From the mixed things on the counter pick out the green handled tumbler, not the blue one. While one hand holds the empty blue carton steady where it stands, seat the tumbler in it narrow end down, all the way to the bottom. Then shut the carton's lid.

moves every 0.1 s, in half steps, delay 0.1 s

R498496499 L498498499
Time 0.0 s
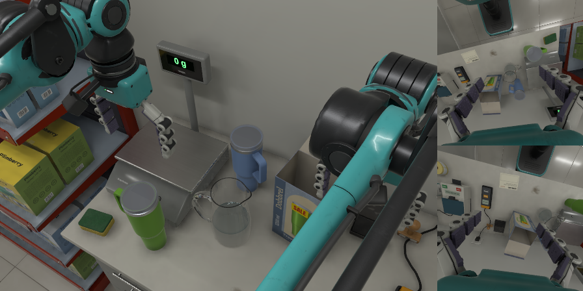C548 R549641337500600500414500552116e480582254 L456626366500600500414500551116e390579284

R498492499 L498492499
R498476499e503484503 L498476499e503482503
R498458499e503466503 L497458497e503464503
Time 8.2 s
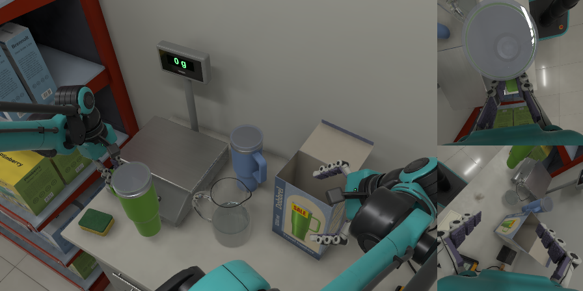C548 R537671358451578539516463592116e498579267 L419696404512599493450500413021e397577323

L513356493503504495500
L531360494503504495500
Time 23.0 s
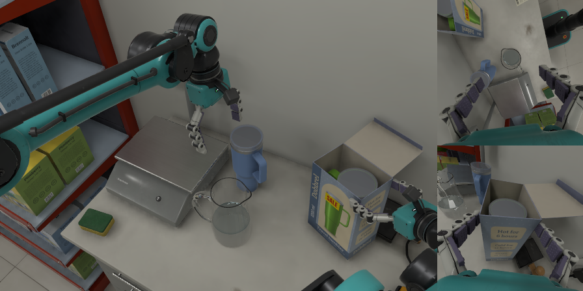C548 R581705389462541583591500542113e534624285 L490663404512599491437500423116e420583324

R476502494503492503500
R472502495503488503500
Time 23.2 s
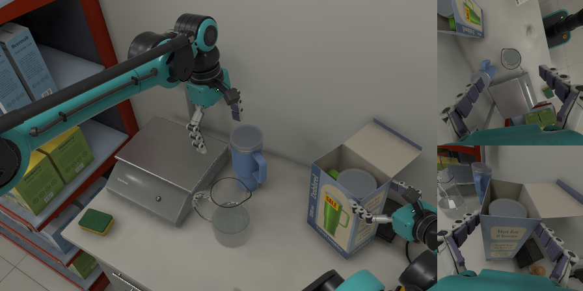C548 R580705389461540583591500542113e534624285 L490663404511599491437500423116e420583324

R474500494503488503500
R480500495
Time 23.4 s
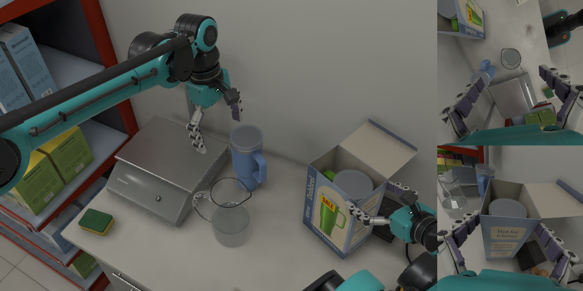C548 R578706388458539582589500545113e534624285 L490663404511599491437500423116e420583324

R486498495501494502500
R491496496501496502500
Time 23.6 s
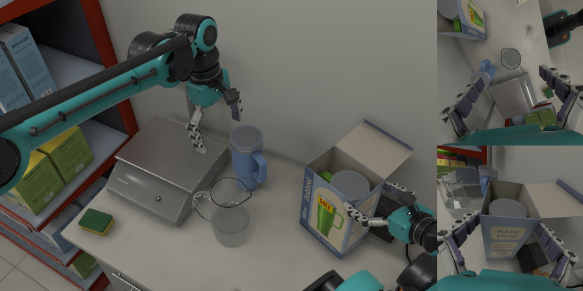C548 R577706388457538582588500547113e534625286 L490663404512599490437500423116e420583324

hold
hold
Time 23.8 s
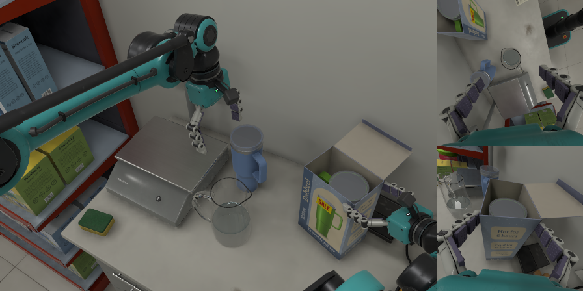C548 R576706388456538581588500548113e534626286 L490663404512599491437500423116e420583324

R491496498501496502500
R487496499501494502500
R479496499503490503500
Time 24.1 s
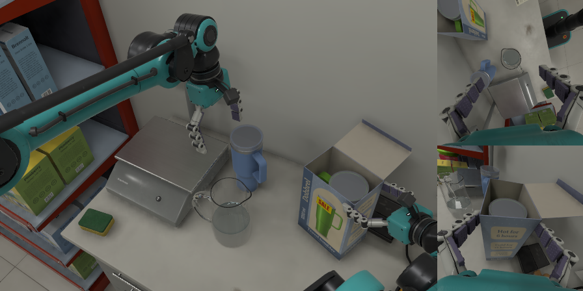C548 R576706388455538581587501549113e534626286 L490663404512599491437500423116e420583324

R473496501503486503500
R465496501503484503500
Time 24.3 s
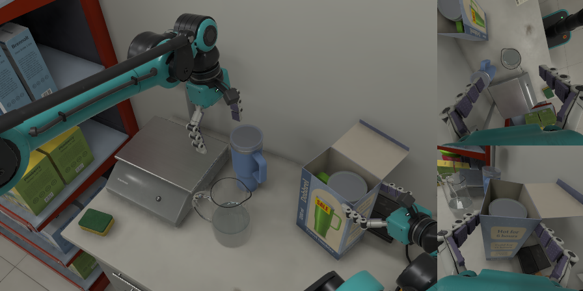C548 R575707388453537580587501550113e534627286 L490663404512599491437500423116e420583324

R461496502501484504500
R460496504501486502500
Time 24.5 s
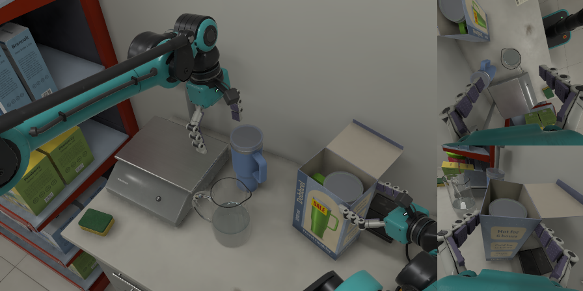C548 R572707388448536578583501555113e534628287 L490663404511599491437500423116e420583324

R460494504501486502500
R462496504501486502500
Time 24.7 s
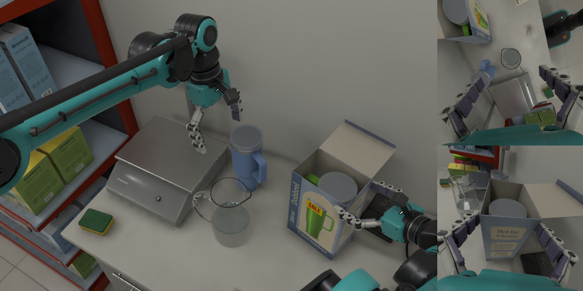C548 R569707388446536576582501557113e534628288 L490663404511599490437500423116e420583324

R464496503501486504500
R466498503501488504500
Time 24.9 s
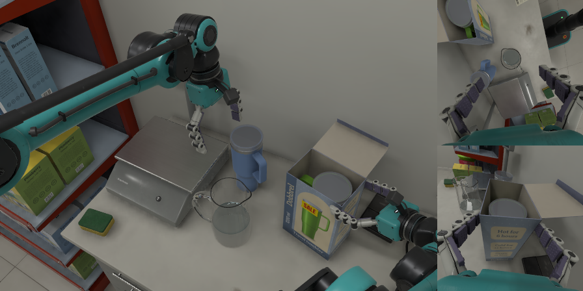C548 R566707389443536574580501561113e533628288 L490663404512599491437500423116e420583324

R471498501501490504500
R477498500501492504500
